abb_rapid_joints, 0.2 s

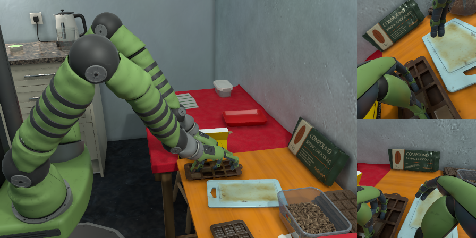R joints 5 30 12 128 7 -22 2, 609 -95 87, 13 49 -86, 99 -12 9, 118, tips 15 -28 141, 23 110 144, 6 110 144. L joints -46 49 -29 113 -115 10 134, 612 14 21, -1 0 -100, -100 7 1, 31, tips 15 -8 146, 15 -72 144, 7 -37 67. Torso joints 271. Camera 373 -1097 718, 12 91 -40, 99 -14 -4
T_ROB_R: MoveAbsJ [5.4,29.8,11.6,127.6,7.2,-22.2,1.9], vmax, fine, tool0;
T_ROB_R: g_MoveTo 118.1;
T_ROB_R: Set_thumb [15.1,-27.8,140.8];
T_ROB_R: Set_index [23.1,110.2,143.8];
T_ROB_R: Set_middle [6.1,110.5,143.7];
T_ROB_L: MoveAbsJ [-45.9,48.8,-28.8,113.5,-115.2,10.4,133.6], vmax, fine, tool0;
T_ROB_L: g_MoveTo 31.2;
T_ROB_L: Set_thumb [15.5,-8.3,146.5];
T_ROB_L: Set_index [15.5,-72.5,143.7];
T_ROB_L: Set_middle [6.6,-36.5,66.7];
Set_torso [270.8];

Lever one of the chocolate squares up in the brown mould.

T_ROB_R: Set_index [23.2,110.1,143.8];
T_ROB_L: MoveAbsJ [-44.8,48.7,-27.3,113.7,-117.1,11.8,135.2], vmax, fine, tool0;
T_ROB_L: g_MoveTo 16.5;
T_ROB_L: Set_thumb [15.6,-17.4,147.8];
T_ROB_L: Set_index [16.1,-61.8,141.5];
T_ROB_L: Set_middle [6.5,-36.0,66.8];
